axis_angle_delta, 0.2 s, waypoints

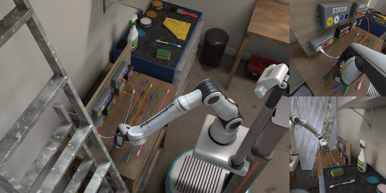R 613 326 69, 29 28 -91, 39 -91 -16, 0, tips 25 52 154, 26 78 157, 9 64 89, -14 61 80, -31 60 73. Base. Camera 177 1174 1737, 20 -58 -79, -92 -38 5

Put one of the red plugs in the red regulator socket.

position: 0.8 -1.9 0.6; rotation: 0.37 0.21 -0.91 11.6; thumb: 0.1 1.2 -0.6; index: 0.2 -1.0 -0.5; middle: 0.0 0.0 0.0; ring: 0.0 0.0 0.0; little: 0.1 0.0 0.0
base: 0.0 0.0 0.0
